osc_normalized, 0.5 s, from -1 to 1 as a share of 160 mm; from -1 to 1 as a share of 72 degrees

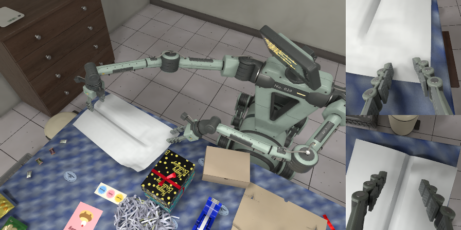R 491 -798 86, -3 -24 -97, -100 10 0, 62. L 443 -398 22, 11 -70 -71, -99 -16 0, 40. Camera 974 -117 972, -54 -28 -79, -47 88 1

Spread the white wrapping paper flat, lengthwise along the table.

[-0.023, 0.003, -0.271, -0.015, 0.001, -0.036, -0.45, 0.001, 0.001, 0.000, 0.000, 0.000, 0.000, 0.31]
